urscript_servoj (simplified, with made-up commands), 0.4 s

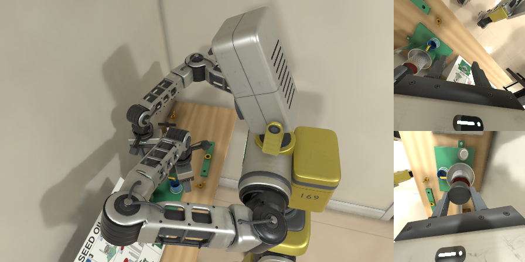R joints 94 24 -96 92 -86 86 -36, 459 -69 213, 0 0 -100, 97 22 0, 48. L joints 113 20 -105 123 106 -73 125, 297 28 242, 0 0 -100, -46 89 0, 60. Torso joints 467. Base. Camera 79 511 1049, 21 -64 -74, -97 -24 -7
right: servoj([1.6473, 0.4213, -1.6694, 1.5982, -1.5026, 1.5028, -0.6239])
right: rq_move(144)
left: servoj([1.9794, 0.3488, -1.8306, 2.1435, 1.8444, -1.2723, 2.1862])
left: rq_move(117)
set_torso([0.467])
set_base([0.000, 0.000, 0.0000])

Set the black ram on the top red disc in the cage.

right: servoj([1.6394, 0.4076, -1.6730, 1.5774, -1.5081, 1.4970, -0.6221])
right: rq_move(164)
set_base([0.000, 0.000, 0.0002])
